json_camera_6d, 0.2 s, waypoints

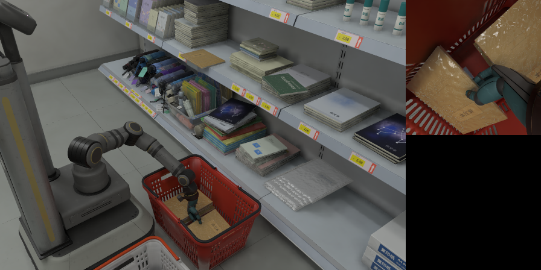R -13 393 1661, 55 80 -26, -33 49 81, 4, tips 14 35 102, 17 52 104, 4 52 105. Base. Camera 1378, 0 -83 -56
{"arm": {"position": [-0.013, 0.393, 1.661], "rotation": [-0.769, 0.358, -0.530, -0.330, 0.488, 0.808], "gripper": 0.004, "thumb": [0.014, 0.035, 0.102], "index": [0.017, 0.052, 0.104], "middle": [0.004, 0.052, 0.105]}, "base": [0.000, 0.000, 0.000]}

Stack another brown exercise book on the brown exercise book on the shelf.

{"arm": {"position": [-0.012, 0.385, 1.654], "rotation": [-0.769, 0.357, -0.531, -0.324, 0.499, 0.804], "gripper": 0.000, "thumb": [0.015, 0.048, 0.096], "index": [0.017, 0.042, 0.101], "middle": [0.004, 0.044, 0.102]}, "base": [0.000, 0.000, 0.000]}
